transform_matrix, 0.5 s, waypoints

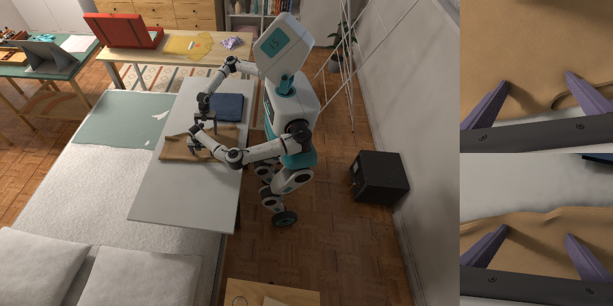R 486 -202 799, 4 17 -98, -97 23 0, 105. L 525 -30 799, -4 -17 -99, -97 22 0, 104. Base. Camera 427 926 2039, -4 -60 -80, -99 13 -4
right matrix: -0.226 -0.973 0.035 0.486 -0.959 0.229 0.170 -0.202 -0.173 0.005 -0.985 0.799; gripper: 0.105
left matrix: -0.222 -0.974 -0.037 0.525 -0.960 0.225 -0.168 -0.030 0.172 -0.002 -0.985 0.799; gripper: 0.104
base: 0.000 0.000 0.000

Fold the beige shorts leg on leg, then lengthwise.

right matrix: -0.226 -0.974 0.035 0.486 -0.959 0.229 0.170 -0.202 -0.173 0.005 -0.985 0.794; gripper: 0.098
left matrix: -0.230 -0.973 -0.038 0.526 -0.958 0.233 -0.168 -0.031 0.172 -0.002 -0.985 0.795; gripper: 0.098
